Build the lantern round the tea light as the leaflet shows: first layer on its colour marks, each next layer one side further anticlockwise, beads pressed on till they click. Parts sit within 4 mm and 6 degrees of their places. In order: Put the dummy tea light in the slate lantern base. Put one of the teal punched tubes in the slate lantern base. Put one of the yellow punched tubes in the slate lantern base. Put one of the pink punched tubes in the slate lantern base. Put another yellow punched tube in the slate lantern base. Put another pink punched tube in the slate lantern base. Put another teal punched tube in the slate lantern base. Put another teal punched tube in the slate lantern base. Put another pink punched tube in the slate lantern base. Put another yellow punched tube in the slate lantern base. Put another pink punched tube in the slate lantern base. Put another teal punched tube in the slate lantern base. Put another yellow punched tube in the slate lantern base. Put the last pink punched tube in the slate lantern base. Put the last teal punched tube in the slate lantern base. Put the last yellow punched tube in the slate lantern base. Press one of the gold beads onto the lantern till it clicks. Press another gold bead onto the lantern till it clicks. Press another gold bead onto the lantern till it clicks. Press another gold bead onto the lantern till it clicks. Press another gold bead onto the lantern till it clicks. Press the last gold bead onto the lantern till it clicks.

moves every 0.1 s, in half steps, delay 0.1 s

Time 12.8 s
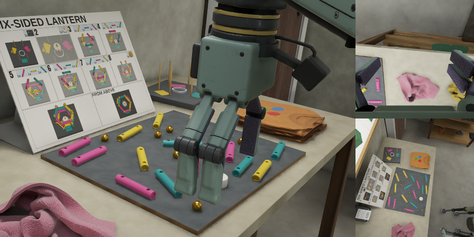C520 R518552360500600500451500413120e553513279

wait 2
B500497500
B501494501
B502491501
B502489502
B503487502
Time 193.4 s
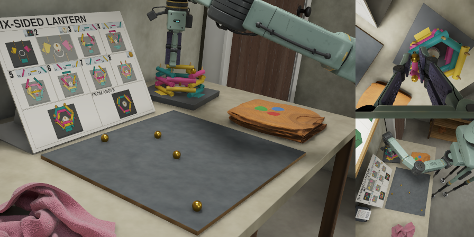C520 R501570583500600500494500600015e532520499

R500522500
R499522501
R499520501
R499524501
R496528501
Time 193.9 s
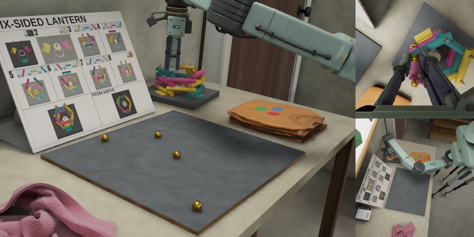C520 R501574583500600500494500600015e531522498

R496528501
hold
hold
R497512500
R500498500
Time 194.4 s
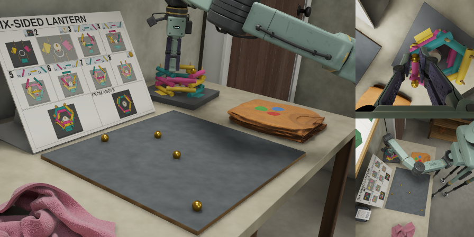C520 R501574583500600500494500600015e531522498

R500496500
hold
hold
R500500500
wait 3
R500500500500500500510
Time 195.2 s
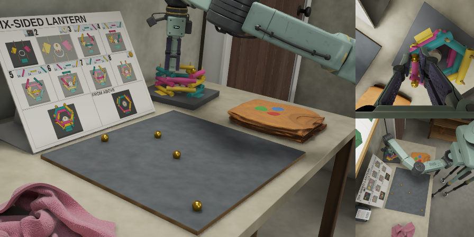C520 R501574583500600500494500600015e532522498

hold
hold
hold
R501494499500500500506
R500478497
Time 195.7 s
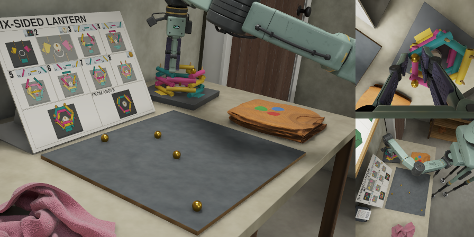C520 R501574583500600500494500600027e532521498

R500464489500502500500
R501460466
R503466436500504500500
R504482408500506500500
R506498393501508499500
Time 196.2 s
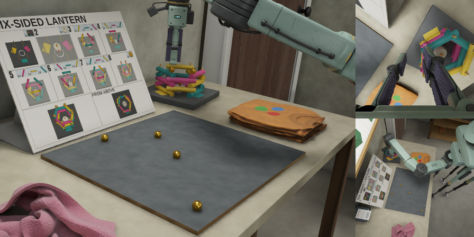C520 R502565573499600500497500600032e533517492

R506508387500508497500
R507512386499508499500
R507514386499508499500
R506514387499508499500
R506514387499508499500e542518408
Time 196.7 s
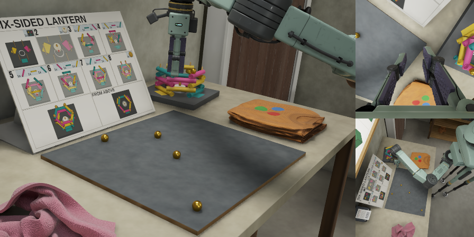C520 R504568543500600501504499600032e540518464

R506512390499508499500e545522413
R506512390499508499500e549522418
R506512387500508500500
R507512388500508500500
R506512387499508499500
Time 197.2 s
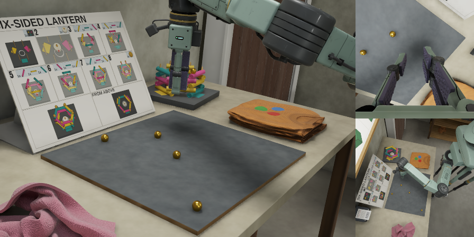C520 R505571516500600501511499599032e553523440

R506512390499508499500
R506514390499506499500
R507522391499506499500
R507534403499506501500
R505554421499506501500
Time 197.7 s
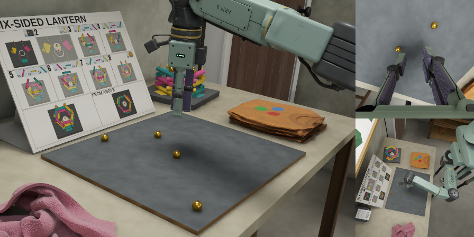C520 R507576484500600501518499598032e570529423

R501562446
R501552475499502499500
R502536493
R500518500
hold
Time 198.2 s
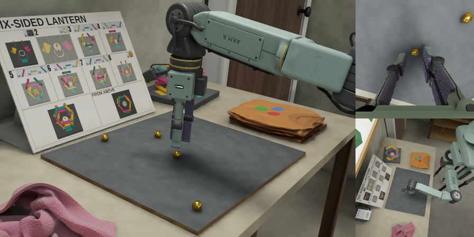C520 R508588474500600500521500598032e578537418

hold
R500514500
R500530500500500500490
R500536500e502526496
R500530500
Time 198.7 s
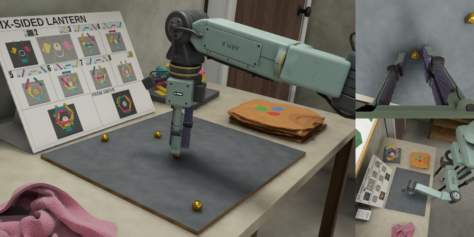C520 R508592474500600500520500598031e578539417

R500516500
hold
hold
R500500500500500500478
hold
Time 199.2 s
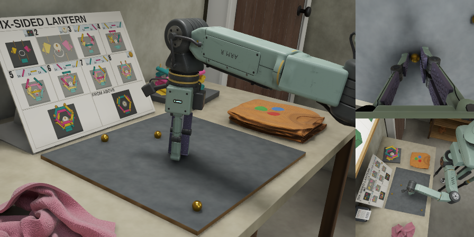C520 R508595474500600500520500598022e578542417

hold
hold
hold
hold
hold
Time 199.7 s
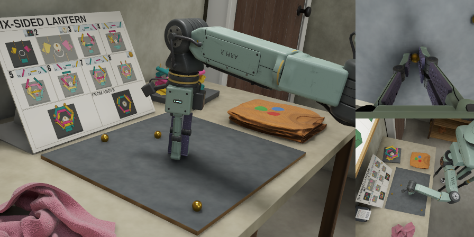C520 R508595474500600500520500598015e578542417

hold
R500486500
R500468503
R501442507500502500500
R501424518500506500500
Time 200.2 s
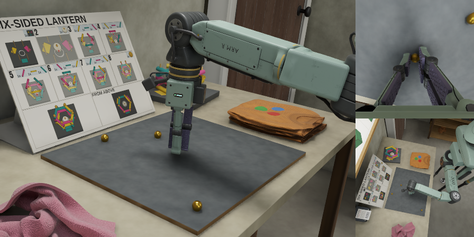C520 R508592474500600500520500598015e578540417

R506420544500514500500
R511432570500522500500e470444529
R513454589500528500500e464438537
R513474601500530500500
R514486605501530499500
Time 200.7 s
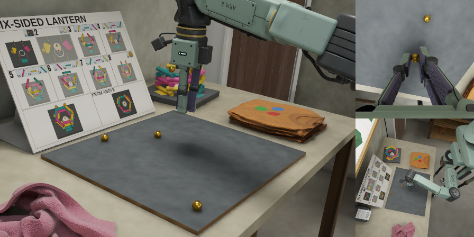C520 R510574491500600499538501593015e571526423

R514490605501532499500
R517492605500532500500
R516490607501532501500
R514490608501532501500
R514490608501532499500
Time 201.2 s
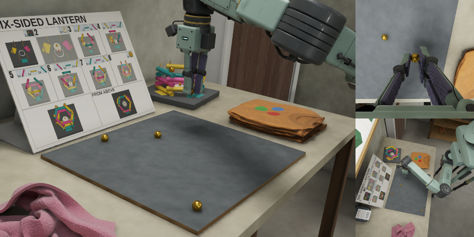C520 R514571519500600500563500578015e556522438

R514492605501532499500
R514490602501532501500
R516490607501532501500
R516490609501532501500
R514492605501532499500
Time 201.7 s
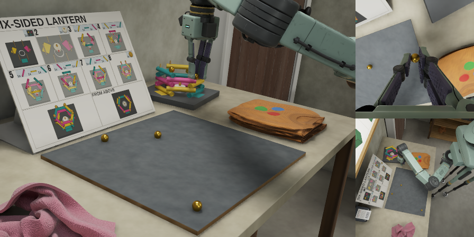C520 R518568548500600499583500556015e542519459

R516490607501532499500
R516490607501532501500
R516490604501532501500
R516490607501532501500
R513494604501532501500
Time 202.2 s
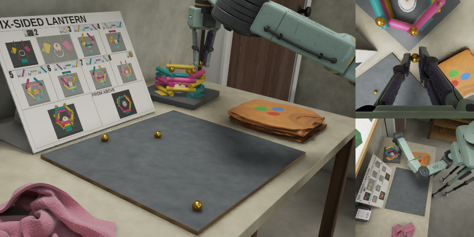C520 R522566576501600499596500529015e534518485

R513500601501530501500
R513508589501528501500
R510516560501518501500
R503520530503508500500
R498516510
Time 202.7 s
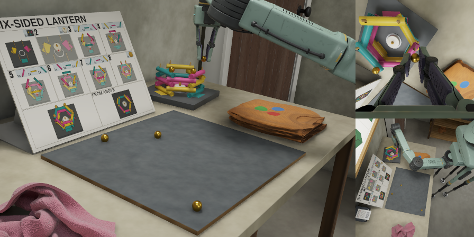C520 R525567598500600499600500506015e533520509

R499508501500502500500
hold
hold
R499506499
R499514499
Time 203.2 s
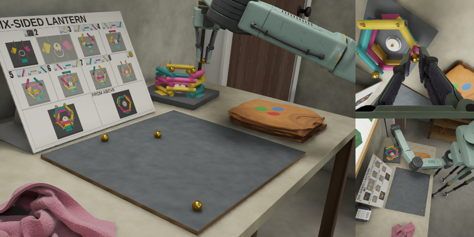C520 R525569598500600500600500505015e533521509

R499520499
R500520500
R500520500
R499522501
R499520501
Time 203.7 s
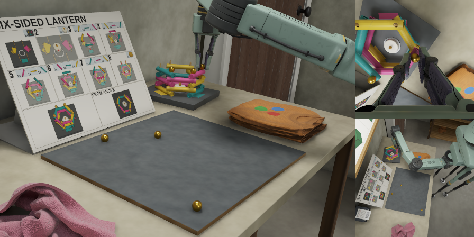C520 R525574598500600500600500505015e532523509

R497524503
R497528503
R496528501
hold
hold
R497512500
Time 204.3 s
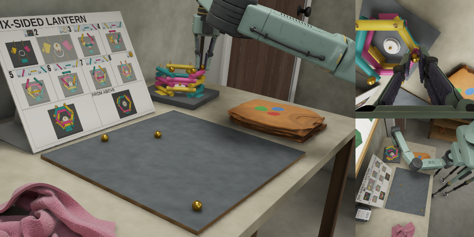C520 R525574598500600500600500505015e532524509

R499498499
R500496497
hold
hold
R500498500
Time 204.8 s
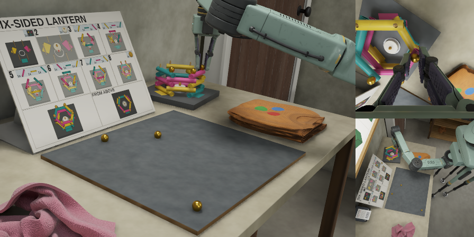C520 R525574598500600500600500505015e532523509

hold
hold
hold
R500500500
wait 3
R500500500500500500510
hold
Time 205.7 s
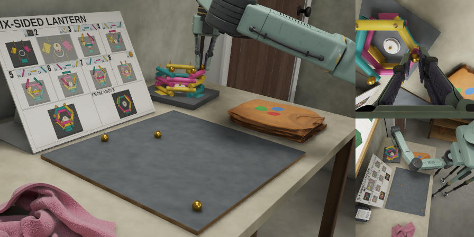C520 R525574598500600500600500505016e532523509

hold
hold
R500496500500500500507
R500482497
R499468493
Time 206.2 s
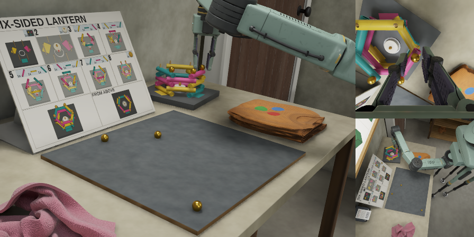C520 R525573598500600500600500505032e532523509

R492460474
R484464451
R476480426
R471494406
R470504399
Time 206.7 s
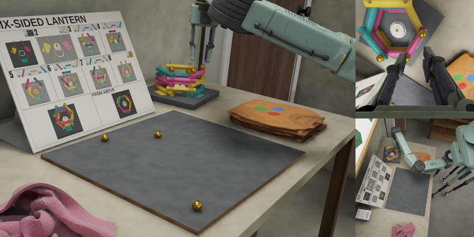C520 R521565586499600500600501505032e532519500

R469510397
R470512399
R470512399
R470512399
R470512399
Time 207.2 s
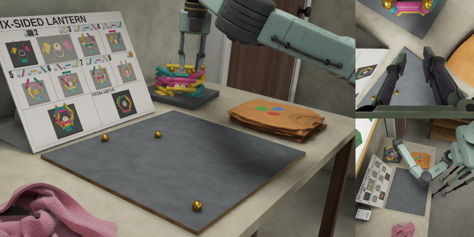C520 R513568559499600500600501505032e535522474

R469512397
R470512399
R469512397
R470512399
R469512400
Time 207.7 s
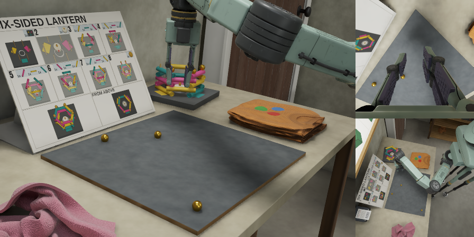C520 R505571531500600500600500505032e543526453

R469514400e544492445
R471522403e544490450
R474534409
R479552429
R486562453
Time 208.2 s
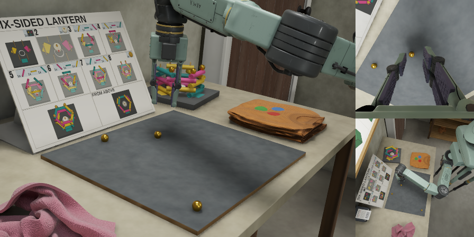C520 R498578506500600500600500505032e554528437

R492554477
R499538493
R500518500500500500500
hold
hold
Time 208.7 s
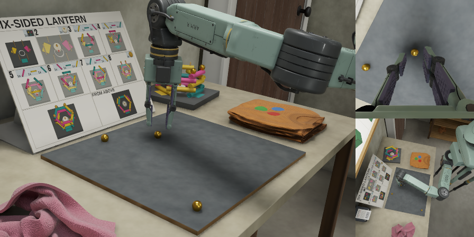C520 R496588501500600500600500505032e556534433

R501502501
R500516500
R497532500500500500489
R497534500
R500530500
R500516500
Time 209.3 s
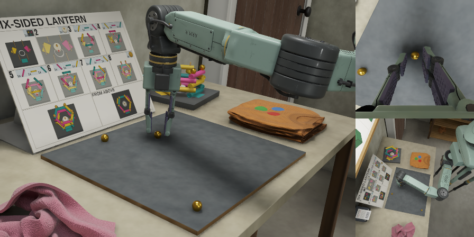C520 R496593501500600500600500505027e556537433

R500506500
hold
R500500500500500500479
hold
hold
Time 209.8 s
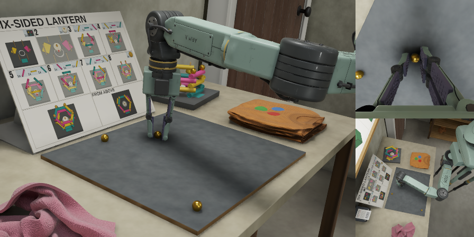C520 R496595501500600500600500505019e556538433

hold
hold
hold
hold
hold
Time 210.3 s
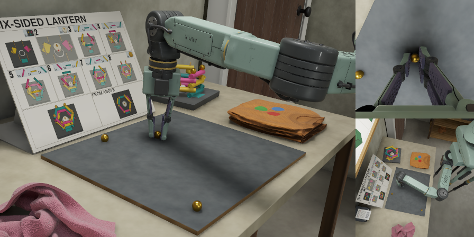C520 R496595501500600500600500505015e556538433

R500486500
R500466500
R501438501
R501416507
R505408528
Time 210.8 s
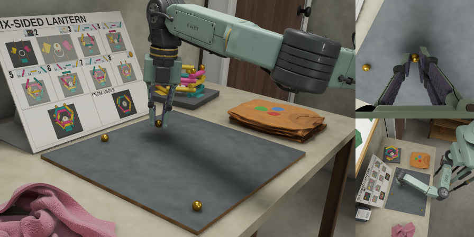C520 R496586501500600500600500505015e556534434

R509418553
R514440578
R519462595
R520480605
R520490608
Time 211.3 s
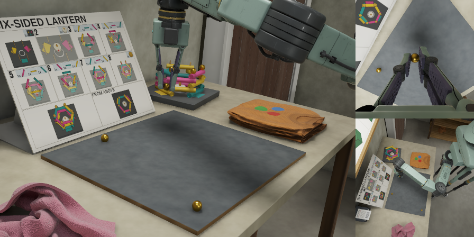C520 R499569520500600500600500505015e550523444

R520494611
R520494608
R520494605
R520496605
R518496607
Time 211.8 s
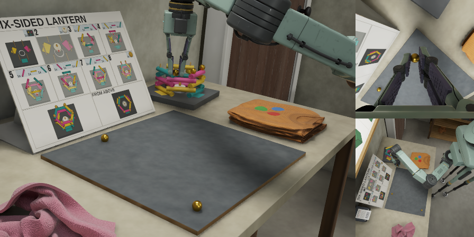C520 R505567549500600500600500505015e539519464

R520494608
R520492608
R520492608
R518494607
R520496608
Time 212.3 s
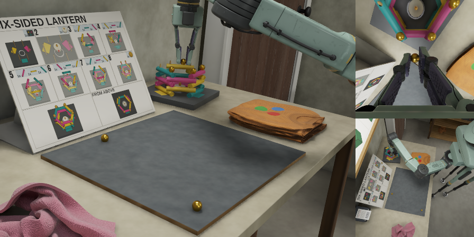C520 R510566577500600500600500505015e534517489

R521494609
R518496607
R517502599
R517512591
R511520564
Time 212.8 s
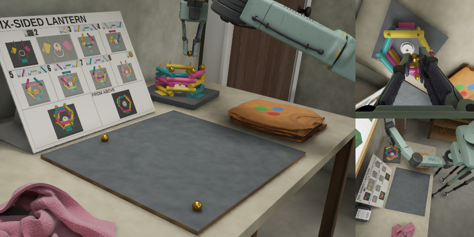C520 R515565606500600500600500505015e535518517

R505522534
R500514508
R500506500
hold
hold
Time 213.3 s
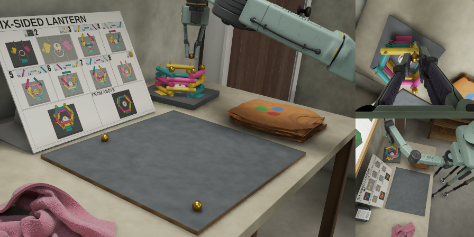C520 R516569612500600500600500505015e536520525

R499506499
R499514499
R500520500
R500522500
R500522500
R497522500
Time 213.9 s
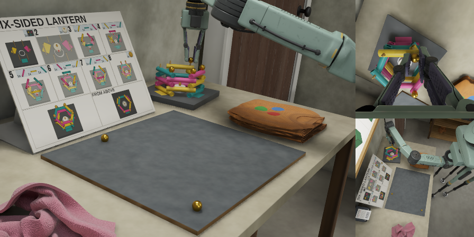C520 R516572612500600500600500505015e536522524

R499518501
R497524503
R497528503
R496528501
R496528501
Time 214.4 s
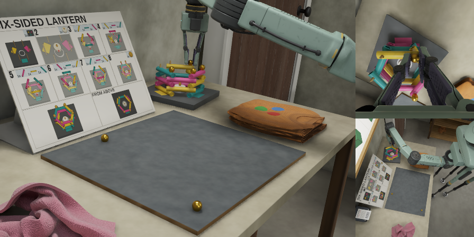C520 R516574612500600501600500505015e535523524

hold
hold
R497512500
R499498499
R500496497
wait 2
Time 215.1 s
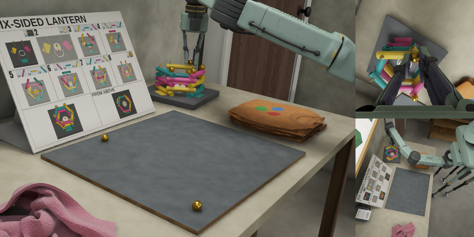C520 R516574612500600501600500505015e535523524

R500498500
hold
hold
hold
R500500500
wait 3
R500500500500500500510
hold
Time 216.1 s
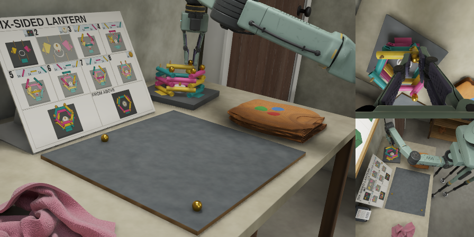C520 R516574612500600500600500505015e535523524

hold
hold
R500496500500500500507
R500482497
R500466492
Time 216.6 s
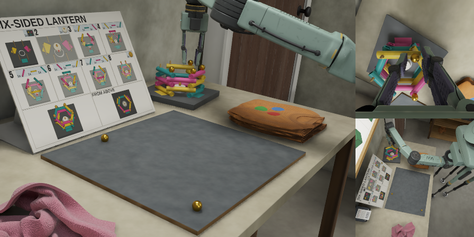C520 R516573612500600500600500505031e535523524

R501458469
R500460442
R499474415
R498490397
R500502387
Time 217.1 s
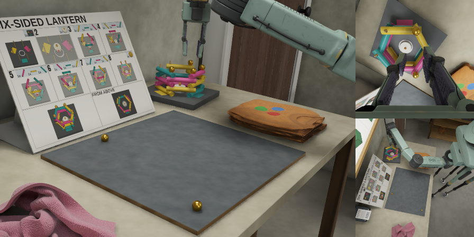C520 R516565598500600501600500505032e534517513

R500506390
R501508388
R501506388
R500506387
R500508387
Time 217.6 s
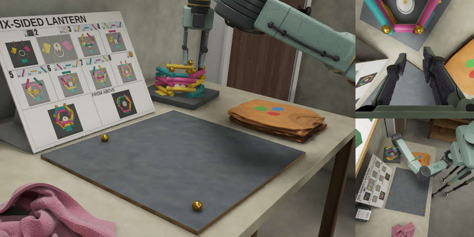C520 R516566568500600501600500505032e535516483

R500508390
R500508387
R500506387
R499508388
R499508391
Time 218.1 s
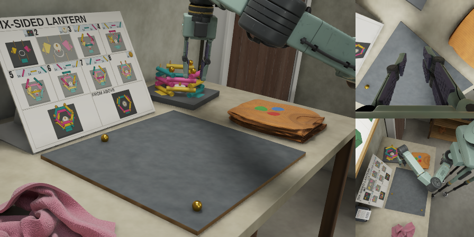C520 R517568538500600501600500505032e544519455

R499508388
R500506387
R501506391
R501506391
R500506390
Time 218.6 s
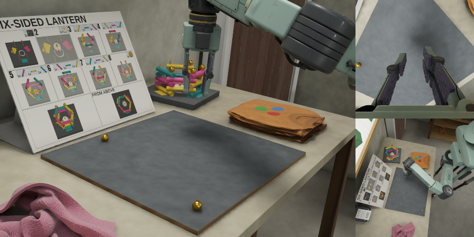C520 R517570509500600501600500505032e560524433

R500508387e581494446
R500508387497500500500e580488454
R500506390e576500458
R500506390
R500508392
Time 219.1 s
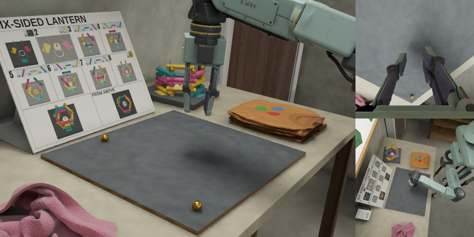C520 R517571482500600500600500505032e580526419

R501508388e570488478
R500506387e568484482
R499504388e554500484
R499508391
R501510391
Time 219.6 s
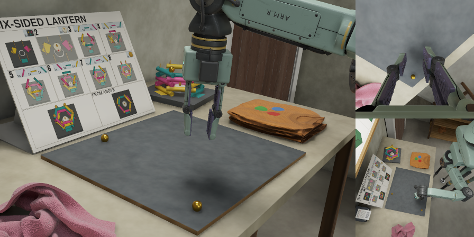C520 R517573449500600500600500505032e597527413

R500516392
R500526398
R501546419
R500558445
R499554473
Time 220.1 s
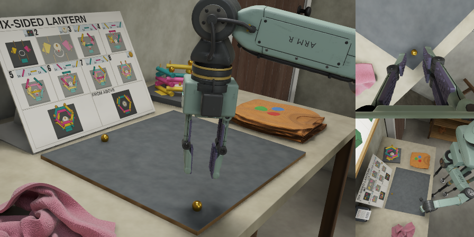C520 R518581424500600500600500505032e605533410

R497540491
R500520500
hold
hold
R499502501
R499516501
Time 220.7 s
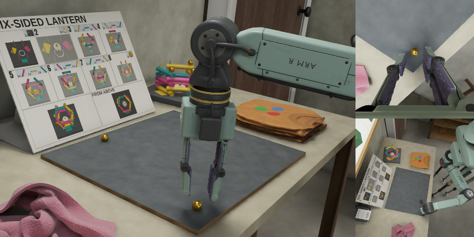C520 R517588421500600500600500505032e606537409

R500530503500500500490
R501536501
R500530500
R500516500
R500506500
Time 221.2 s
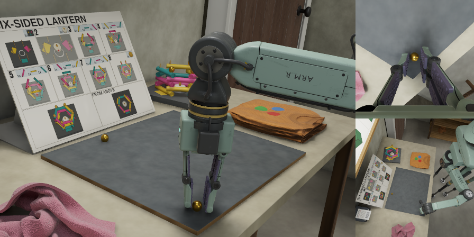C520 R517595422500600500600500505022e606540409

hold
R500500500500500500478
hold
hold
hold
